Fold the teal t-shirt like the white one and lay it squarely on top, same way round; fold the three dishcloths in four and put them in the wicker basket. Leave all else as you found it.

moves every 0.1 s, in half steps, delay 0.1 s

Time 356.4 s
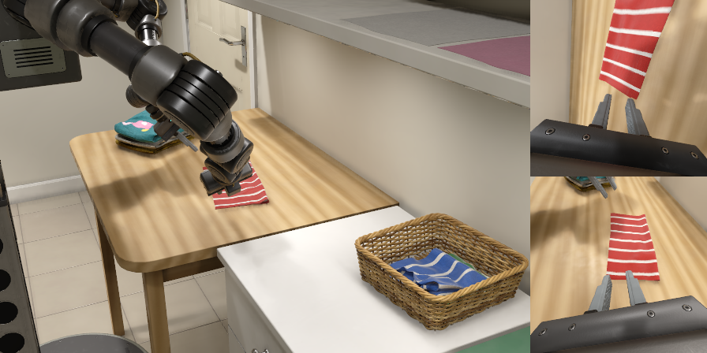C524 R472654588491565576591475533026e471569487 L450652656565575509428565476026e410569713

R506488508482520525500 L463462501466494513500e454476553
R509490508482518522500 L469466501469494512500e459472550
R506494505489512515500 L482478502479496508500
hold
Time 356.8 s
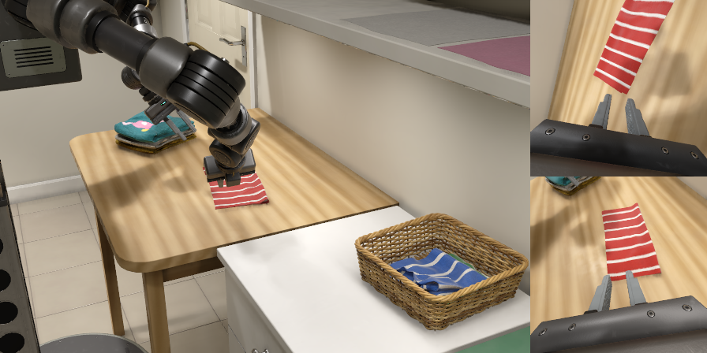C524 R474652590489572569597493522026e474566490 L443645656558581495424552460026e401565724

R499500501499500501500
hold
hold
R499500504497504503527 L496492504497500500500
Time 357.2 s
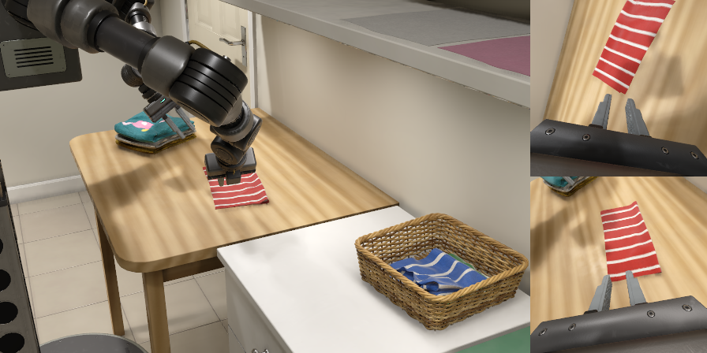C524 R474651590489572568598495521026e475565491 L443644656558581493424550459026e399565726

R498498511495510506500 L492486512493502502500
R498498520492518509500 L489478520487502502500
R498498526489524512500 L487472526485504502500
R497498533488526513500 L485468527483504501500
